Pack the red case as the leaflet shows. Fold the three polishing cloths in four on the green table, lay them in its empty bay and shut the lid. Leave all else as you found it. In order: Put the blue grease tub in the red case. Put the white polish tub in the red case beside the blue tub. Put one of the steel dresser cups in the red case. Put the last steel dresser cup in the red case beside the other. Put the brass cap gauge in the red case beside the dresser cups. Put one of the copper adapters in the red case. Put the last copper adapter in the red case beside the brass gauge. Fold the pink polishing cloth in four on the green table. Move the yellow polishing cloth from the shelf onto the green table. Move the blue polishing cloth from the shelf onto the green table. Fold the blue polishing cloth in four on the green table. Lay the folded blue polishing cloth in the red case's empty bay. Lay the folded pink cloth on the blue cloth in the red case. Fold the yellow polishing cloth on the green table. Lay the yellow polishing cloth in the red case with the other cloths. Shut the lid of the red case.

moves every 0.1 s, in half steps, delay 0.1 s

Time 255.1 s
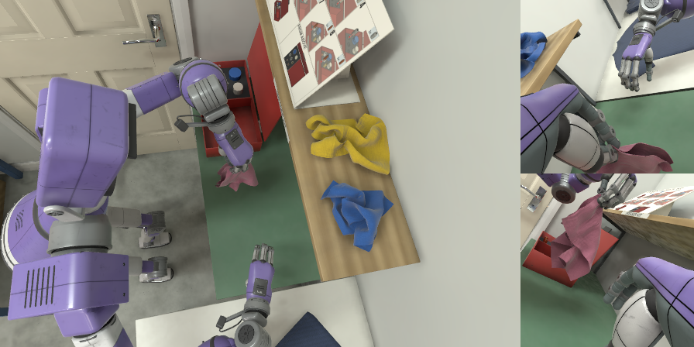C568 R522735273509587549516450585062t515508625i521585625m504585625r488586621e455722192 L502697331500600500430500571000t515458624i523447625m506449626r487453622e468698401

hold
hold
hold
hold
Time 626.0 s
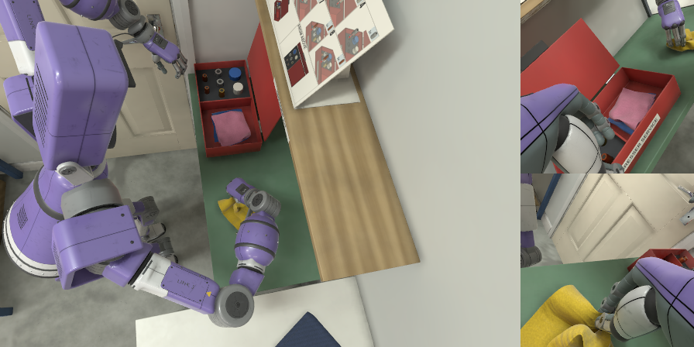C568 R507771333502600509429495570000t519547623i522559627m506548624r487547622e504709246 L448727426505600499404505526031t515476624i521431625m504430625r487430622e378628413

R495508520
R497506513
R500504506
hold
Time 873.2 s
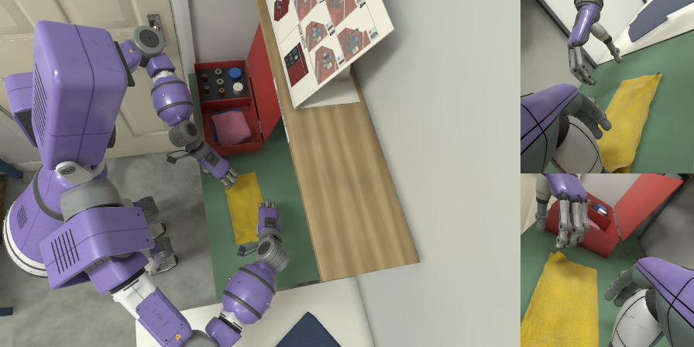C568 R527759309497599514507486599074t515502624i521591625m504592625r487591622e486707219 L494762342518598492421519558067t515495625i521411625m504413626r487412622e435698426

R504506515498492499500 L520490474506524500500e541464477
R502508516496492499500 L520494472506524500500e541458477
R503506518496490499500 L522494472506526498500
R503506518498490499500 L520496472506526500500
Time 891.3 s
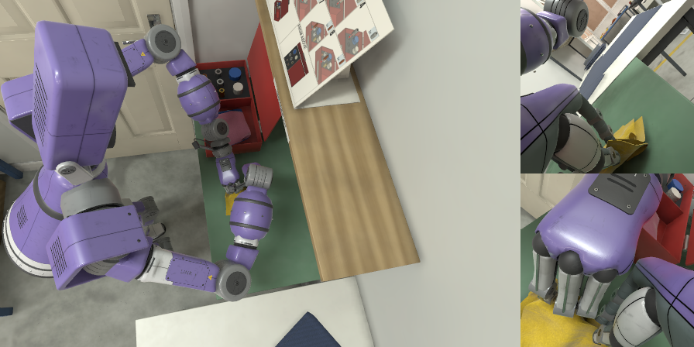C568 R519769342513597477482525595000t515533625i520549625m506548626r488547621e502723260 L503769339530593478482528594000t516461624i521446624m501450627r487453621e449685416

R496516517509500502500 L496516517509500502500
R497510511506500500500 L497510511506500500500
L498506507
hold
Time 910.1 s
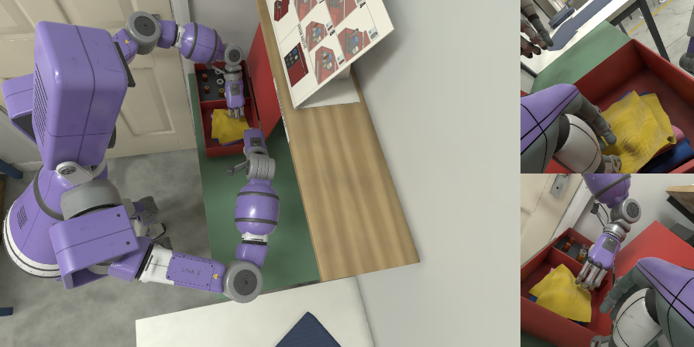C568 R515740366499597524494476597029t515525624i521569625m504568625r487569622e509705259 L500765415503600499480502598013t515467624i521439625m504439625r487439621e432688429

L479480499
L473486499
L468492498
L468496496
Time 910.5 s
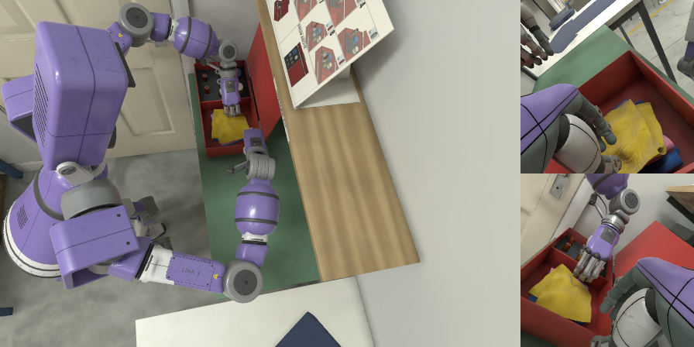C568 R515740366499597524494476597029t515525624i521569625m504568625r487569622e509705259 L495762415503600499479502598013t515467624i521439625m504440625r487439621e426684432

L468502496
L470506497
L479506499
L485504500
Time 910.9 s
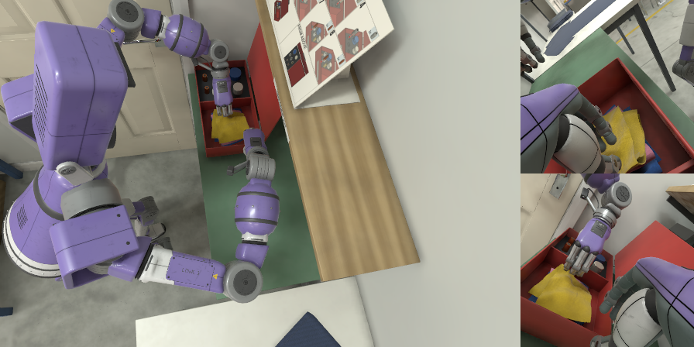C568 R515740366499597524494476597029t515525624i521569625m504568625r487569622e509705259 L489763414503600499479502598013t515467624i521439625m504440625r487439621e420683435

hold
L498502499
hold
hold
hold
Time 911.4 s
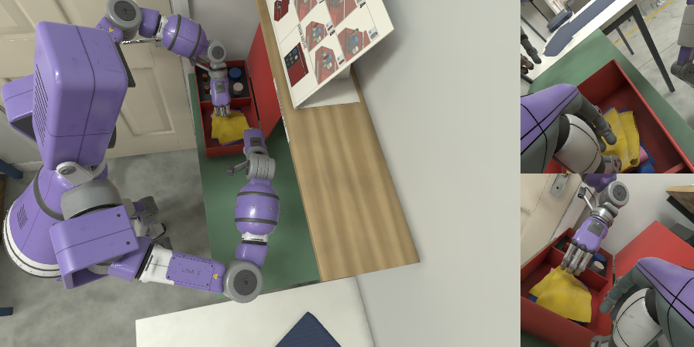C568 R515740366499597524494476597029t515525624i521569625m504568625r487569622e509705259 L488763414503600499480502598013t515467624i521439625m504440625r487439621e420683435

L500502500
L500504500
L500508500
L500510500
L500510500
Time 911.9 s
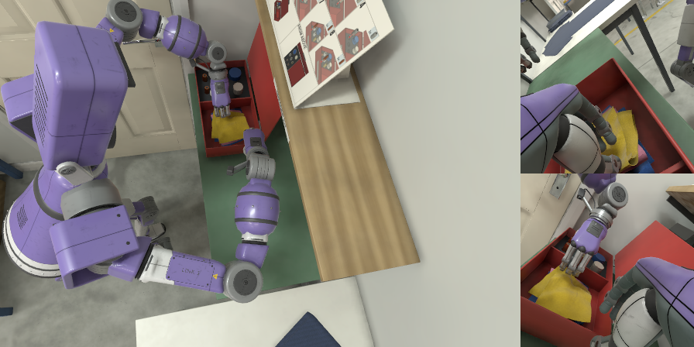C568 R515740366499597524494476597029t515525624i521569625m504568625r487569622e509705259 L488764414503600499480502598013t515467624i521439625m504440625r487439621e420684435

L500510500
L498510501
L498510499
L499510498
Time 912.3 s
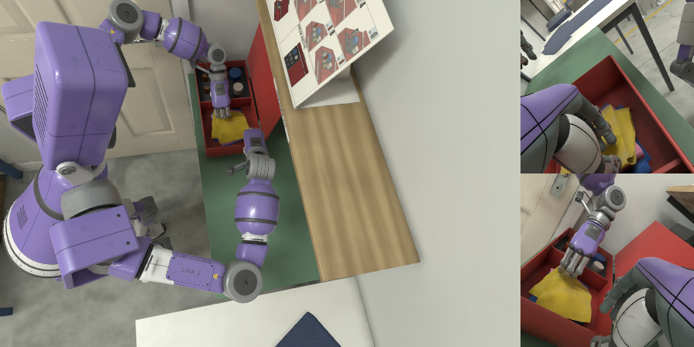C568 R515740366499597524494476597029t515525624i521569625m504568625r487569622e509705259 L487767414503600499479502598013t515467624i521439625m504440625r487439621e420685435

L500510500
L500510500
L498510501t500499500i500499501r500502500
L500510500t501494499i500502500m500501500r500505500
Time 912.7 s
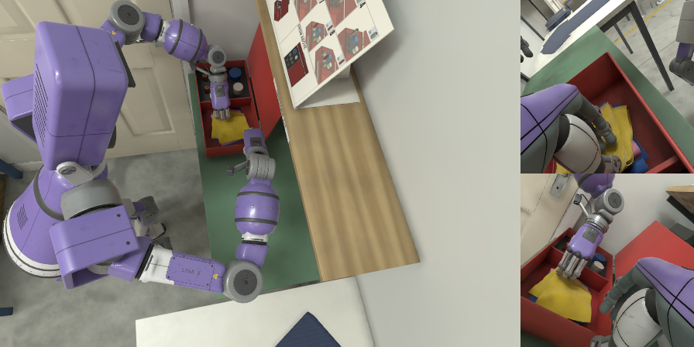C568 R515740366499597524494476597029t515525624i521569625m504568625r487569622e509705259 L487769414503600499480502598013t515467624i521439625m504440625r487439621e421686435

L500510500t501489497i500505498m500502499
L500510500t501489497i500506498m500503499
L498510501t500496499i500502500m500502500r500502500
L500508500t500502501i500499501m500500501
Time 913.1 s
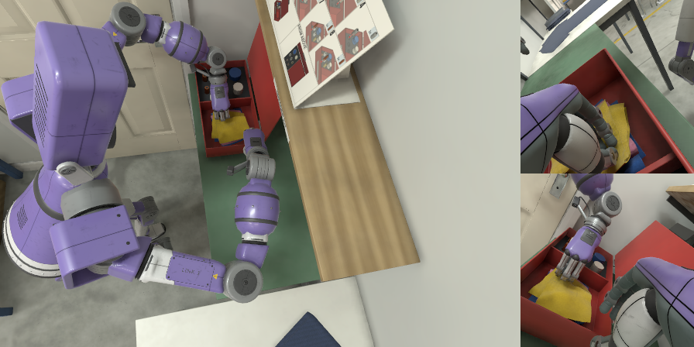C568 R515740366499597524494476597029t515525624i521569625m504568625r487569622e509705259 L487771414503600499480502598000t516457622i521444624m504442624r487444621e421688434

L500506500r500502500
Lt499504501
Lm500501500
Lt499503501i500499500r500501500
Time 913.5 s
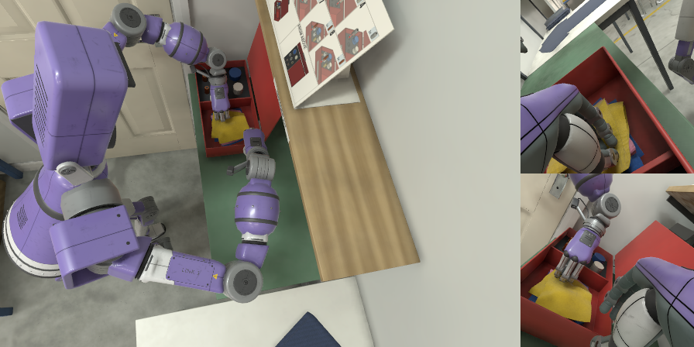C568 R515740366499597524494476597029t515525624i521569625m504568625r487569622e509705259 L487772414503600499480502598003t515461623i521442625m504442625r487446621e421688434

hold
Lt500502501m500499500
L500496500i500499501
L499492498
L498484499501500498500t500501500
L498478501m500501500
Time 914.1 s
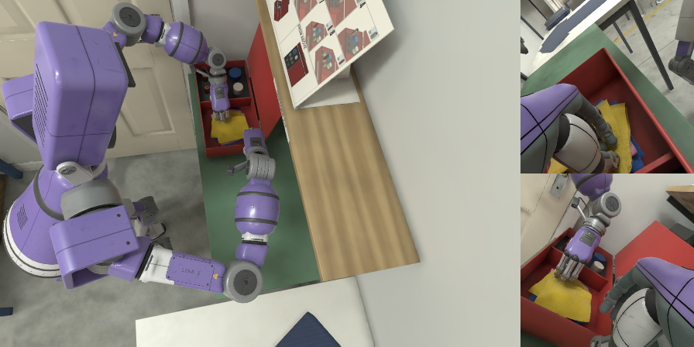C568 R515740366499597524494476597029t515525624i521569625m504568625r487569622e509705259 L487770414504600499480502598007t515463624i521441626m504442625r487446621e420687435

L500472500
L499472498t500504501i500499500m500498501r500493500
L498470499
L496466499m500497500r500494500
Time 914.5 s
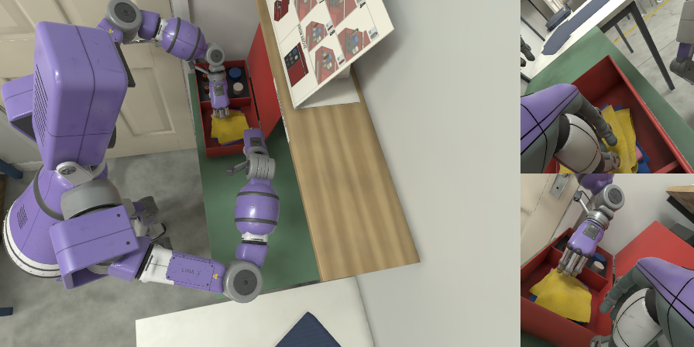C568 R515740366499597524494476597029t515525624i521569625m504568625r487569622e509705259 L487765413504600499480501598010t515465624i521440626m504441625r487443621e418684435

L494460500498498499500t500501500
L491456498496496499500
L489454499496494499500
L489456499496494499500e476474504
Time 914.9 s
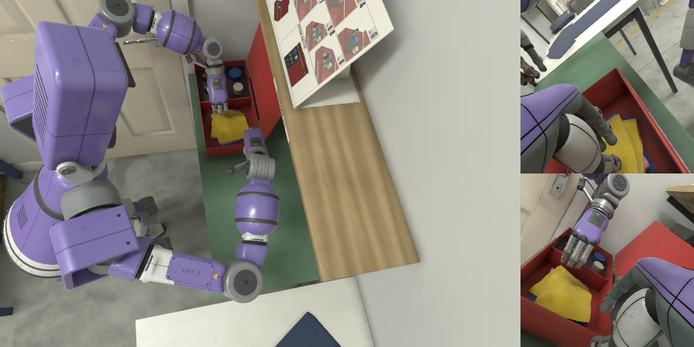C568 R515740366499597524494476597029t515525624i521569625m504568625r487569622e509705259 L485756413505600498478503597013t515467625i521440626m504439625r487439621e413680437

L489456499496496499500e480476503
L491458498496496501500
L492470500496496501500
L496480499
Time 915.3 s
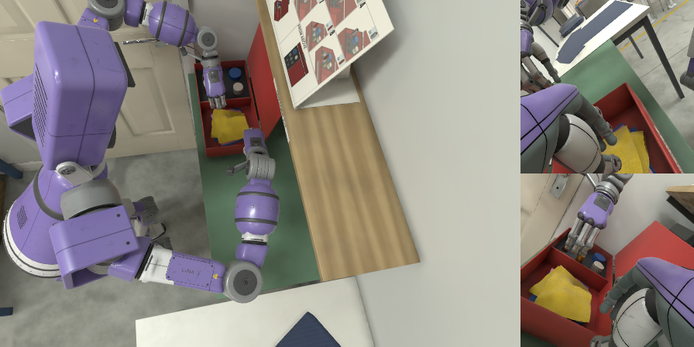C568 R515740366499597524494476597029t515525624i521569625m504568625r487569622e509705259 L483747413506600495474506596013t515467625i521440626m504439625r487439621e409676437

L498490499
hold
hold
R500500500503504503500t500497500i500503500m500503500r500503500 L498500501500498500500
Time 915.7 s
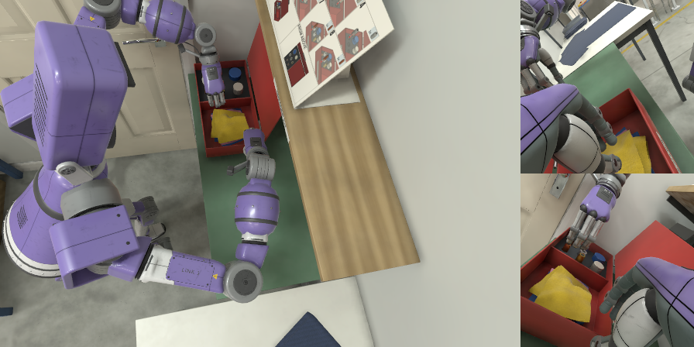C568 R515740366499597524494476597029t515525624i521569625m504568625r487569622e509705259 L483745413505600495474507596013t515467625i521440626m504439625r487439621e408675438

R500500500503508505500t500494500i500506500m500507500r500507500 L496498501
R502498499504514507500i500506500r500506500 L492494500500498500500
R502496499507520511500 L489492499500496500500
R502498499509522512500 L487490499498494501500
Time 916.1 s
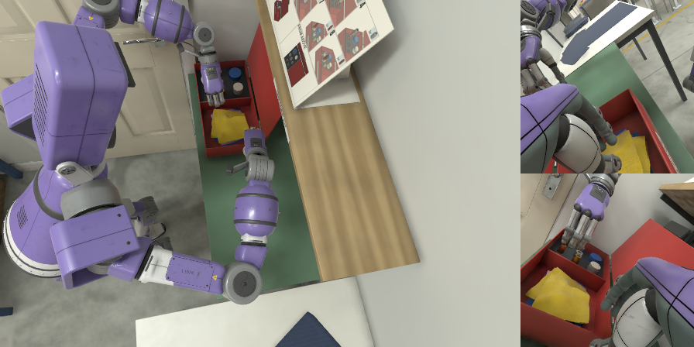C568 R515739366496596528505473596040t515519624i521575625m504575625r487576622e508706257 L481744413506600495472507596013t515467625i521440626m504439625r487439621e406675438

R500498500509524512500 L485490500498494501500
R500498500509524512500 L485490500498496501500
R500498500510524514500 L486490502500496500500
R502498499510526514500 L485490500500494500500
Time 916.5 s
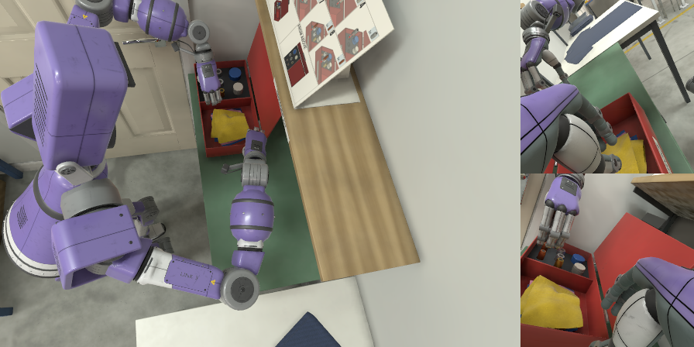C568 R515739367493593536525467591041t515519624i521575625m504575625r487576622e506710253 L478742413506600494468508594013t515467625i521440626m504439625r487439621e401675439

R502498499507526513500 L485490500498494501500
R500498500507524513500 L485490500498496501500
R501498502509524512500 L485490500498496501500
R500500500509524512500 L485490500500494500500
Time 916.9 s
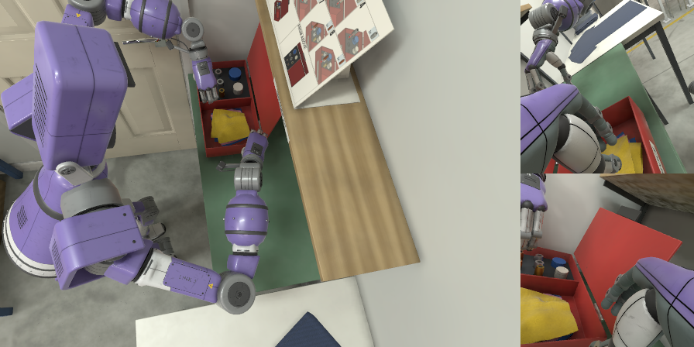C568 R515738367491590542542465584041t515519624i521575625m504575625r487576622e504714252 L475740413506600493465508593013t515467625i521440626m504439625r487439621e396674439

R500498500510524514500 L485490500500494500500
R500498500510526514500 L485490500498496501500e478508502
R500500500507524513500 L485492500499496502500e480512501
R500500500507524513500e488522501 L485492500501494502500
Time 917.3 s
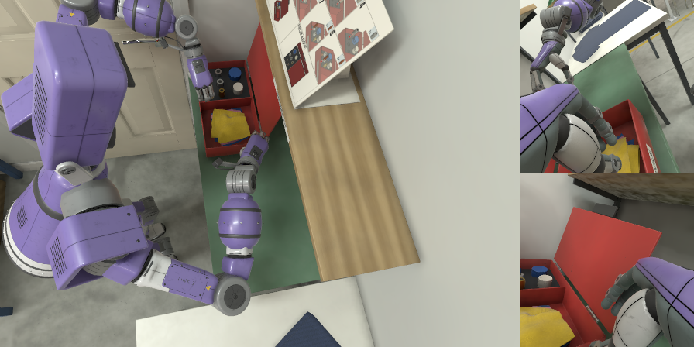C568 R515738367491586551562465570041t515519624i521575625m504575625r487576622e501720252 L472737413506600493460509591013t515467625i521440626m504439625r487439621e391676439

R500498500509524512500 L487490499500494500500
R500496500509526512500 L488488501498494501500
R500500500508526514500 L485490500498496501500
R500500500509524512500 L485490500498496501500
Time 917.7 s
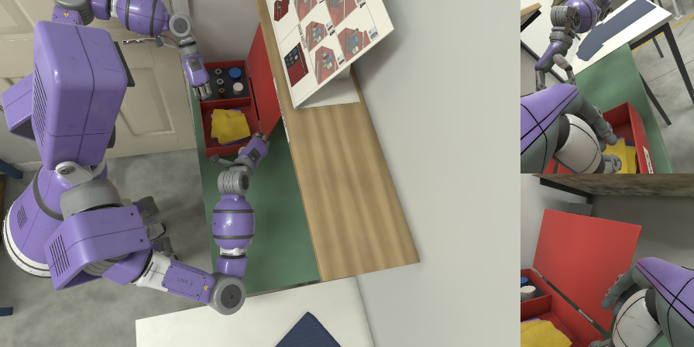C568 R515737367493582557576467557041t515519624i521575625m504575625r487576622e498726253 L469735413506600493457509590013t515467625i521440626m504439625r487439621e387676439

R498500501509524512500 L485490500500496500500
R498498501507524513500 L485490500500494500500
R501498502508526514500 L485490500498494501500
R501498502509526512500 L485490500498494501500
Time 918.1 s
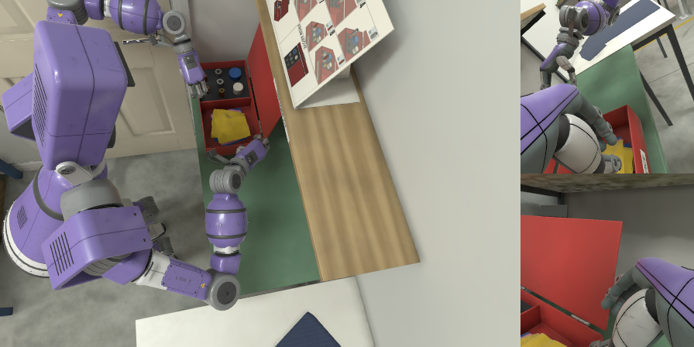C568 R516736368497577564589473537041t515519624i521575625m504575625r487576622e494732256 L466733413506600492453510588013t515467625i521440626m504439625r487439621e382677439

R498498501509524512500e488522518 L487490499500496500500
R498500501507524513500 L485490500500496500500
R498500501507524513500 L485490500498494501500
R499498502509524512500 L486490502498494501500
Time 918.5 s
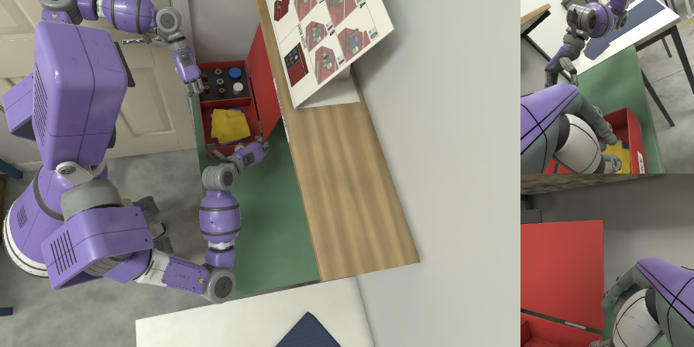C568 R516736368501573568595479521041t515519624i521575625m504575625r487576622e491737260 L463731413506600492450510586013t515467625i521440626m504439625r487439621e378679438

R499498502509526512500 L485490500498496501500
R500498500507526513500 L485490500501496502500
R500498500508524514500 L485490500501494502500
R503496503510522514500 L484490500498494501500
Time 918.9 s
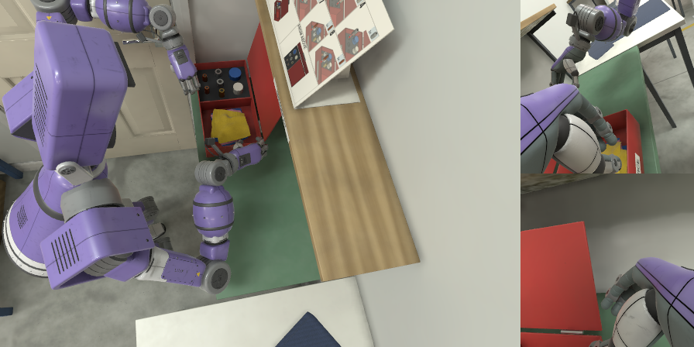C568 R516735368508568573599488501041t515519624i521575625m504575625r487576622e487742267 L460729413506600492447510584013t515467625i521440626m504439625r487439621e374680437

R509492504511518512500e493508520 L482486501498494501500
R521484503515512511500e500502506 L474482503500492500500
R533476502519506510500e503498497 L468478502500490500500
R540472502523502509500e504496491 L464476503500488500500
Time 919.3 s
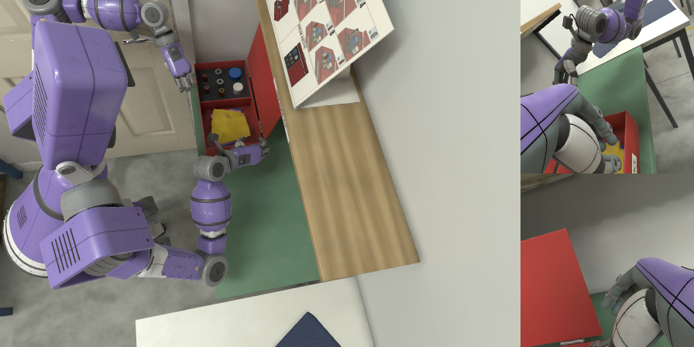C568 R519733369511561578599497489041t515519624i521575625m504575625r487576622e487743269 L455726413506599492442510581013t515467625i521440626m504439625r487439621e367683435

R544468503524500506500 L464474503501488502500
R547468504524500506500 L464476503501488502500
R549468504525498508500 L462474504501488502500
R547466504525498508500 L460474504501488502500
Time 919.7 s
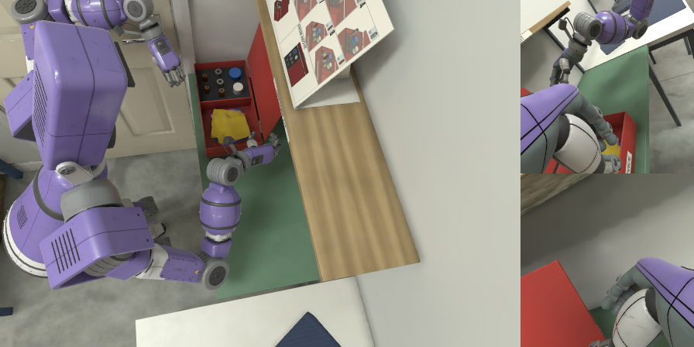C568 R529725370508547588599504489041t515519624i521575625m504575625r487576622e488742267 L447720414507600493435510575013t515467625i521440626m504439625r487439621e358689431

R546466502525500508500 L461474502500488500500e466516480
R544470503524500506500 L464476503500488500500e468510479
R540472504522500505500 L466478503501490502500
R532478504516500504500 L474482503501492502500
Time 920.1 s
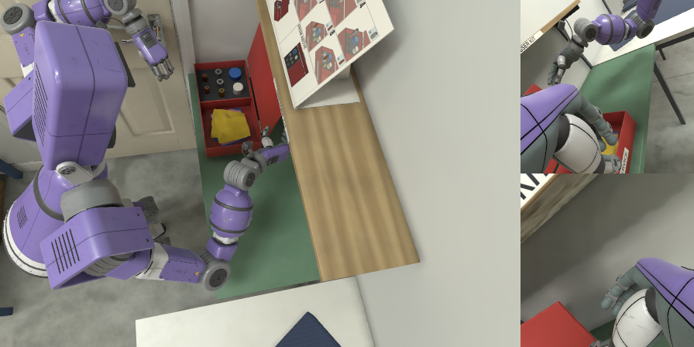C568 R539717371504529596599512492041t515519624i521575625m504575625r487576622e489740268 L438714415507600494428509569013t515467625i521440626m504439625r487439621e351692427

R521486503511500503500 L484488502
L492494500500498500500
R502500499
R500500500 L500500500
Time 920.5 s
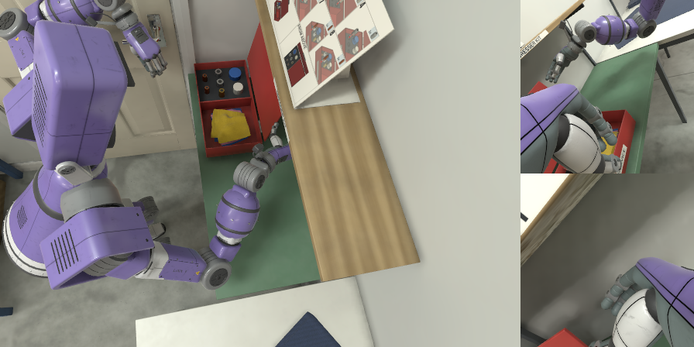C568 R542715372504524597599514493041t515519624i521575625m504575625r487576622e489740268 L436712415507600494426509567013t515467625i521440626m504439625r487439621e349693426

hold
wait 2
R499500502
R498500507
R499500511
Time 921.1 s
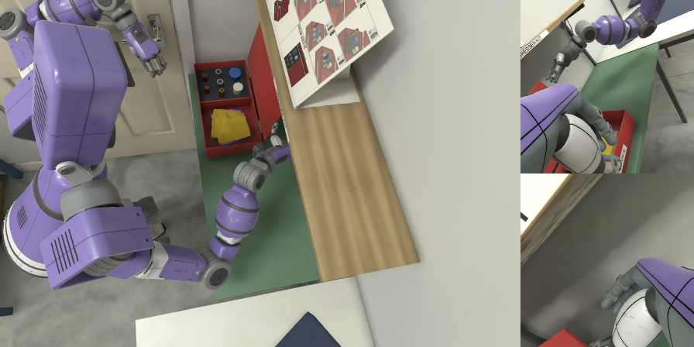C568 R542715372504525597599513492041t515519624i521575625m504575625r487576622e489740269 L436712415507600494426509567013t515467625i521440626m504439625r487439621e349693426

R499500511
R497500511
R497500511
R497500513e506496507
